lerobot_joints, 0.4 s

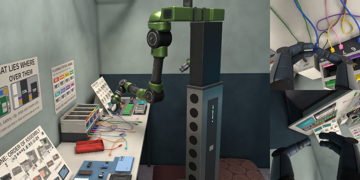R joints 56 3 131 27 -95 -136, 420 -454 331, 57 46 -68, -40 88 26, 19, tips 0 -19 130, 12 17 131, -12 18 130. L joints -7 2 97 -48 -98 -79, 506 273 92, 18 13 -98, -14 99 10, 3, tips 0 10 129, 12 -11 131, -12 -11 131. Torso joints 715. Base. Camera -1059 1514 735, 71 -67 -23, -69 -72 -3
{"right_j1.pos": 56.2, "right_j2.pos": 3.3, "right_j3.pos": 131.4, "right_j4.pos": 27.5, "right_j5.pos": -94.9, "right_j6.pos": -135.8, "right_grip.pos": 15, "right_thumb_x.pos": 0.0, "right_thumb_y.pos": -18.8, "right_thumb_z.pos": 129.8, "right_index_x.pos": 11.5, "right_index_y.pos": 17.5, "right_index_z.pos": 130.7, "right_middle_x.pos": -11.5, "right_middle_y.pos": 17.9, "right_middle_z.pos": 130.5, "left_j1.pos": -6.5, "left_j2.pos": 2.2, "left_j3.pos": 96.7, "left_j4.pos": -47.5, "left_j5.pos": -97.8, "left_j6.pos": -79.2, "left_grip.pos": 3, "left_thumb_x.pos": 0.0, "left_thumb_y.pos": 9.7, "left_thumb_z.pos": 128.9, "left_index_x.pos": 11.5, "left_index_y.pos": -10.7, "left_index_z.pos": 131.0, "left_middle_x.pos": -11.5, "left_middle_y.pos": -10.6, "left_middle_z.pos": 131.2, "t1.pos": 715.0, "forward.pos": 0.0, "left.pos": 0.0, "turn_left.pos": 0.0}

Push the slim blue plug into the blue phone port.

{"right_j1.pos": 56.2, "right_j2.pos": 3.3, "right_j3.pos": 131.4, "right_j4.pos": 27.4, "right_j5.pos": -94.9, "right_j6.pos": -135.8, "right_grip.pos": 15, "right_thumb_x.pos": 0.0, "right_thumb_y.pos": -19.0, "right_thumb_z.pos": 129.9, "right_index_x.pos": 11.5, "right_index_y.pos": 17.6, "right_index_z.pos": 130.7, "right_middle_x.pos": -11.5, "right_middle_y.pos": 17.9, "right_middle_z.pos": 129.7, "left_j1.pos": 9.7, "left_j2.pos": 1.9, "left_j3.pos": 98.0, "left_j4.pos": -47.7, "left_j5.pos": -101.1, "left_j6.pos": -78.3, "left_grip.pos": 0, "left_thumb_x.pos": 0.0, "left_thumb_y.pos": -2.3, "left_thumb_z.pos": 120.9, "left_index_x.pos": 11.5, "left_index_y.pos": -0.7, "left_index_z.pos": 125.0, "left_middle_x.pos": -11.5, "left_middle_y.pos": -0.6, "left_middle_z.pos": 125.2, "t1.pos": 715.0, "forward.pos": 0.1, "left.pos": -0.1, "turn_left.pos": 0.0}
